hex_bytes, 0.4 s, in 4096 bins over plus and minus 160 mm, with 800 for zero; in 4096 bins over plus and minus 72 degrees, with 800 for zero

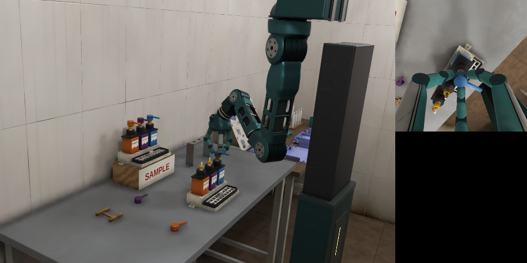R 116 527 1557, 0 100 0, 89 0 -46, 31, tips 0 -24 151, 20 11 152, -21 12 152. Base. Camera 702, 2 28 96, 100 -6 0

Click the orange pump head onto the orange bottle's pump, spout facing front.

7FB8047CB800800800C0C8007E180C80680380D7F380F80B800800800
